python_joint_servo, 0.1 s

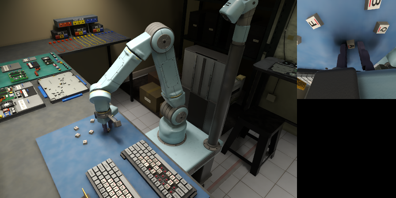R joints 8 10 -9 127 -11 52 34, 401 -101 881, -1 1 -100, -92 -39 1, 24. Torso joints 376. Camera 672 555 1508, -52 -65 -56, -78 62 1
arm.servo_j([0.144, 0.170, -0.162, 2.212, -0.193, 0.901, 0.601])
arm.gripper.move(0.024)
torso.move(0.376)

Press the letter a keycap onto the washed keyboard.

arm.servo_j([0.143, 0.169, -0.163, 2.212, -0.193, 0.901, 0.609])
arm.gripper.move(0.012)
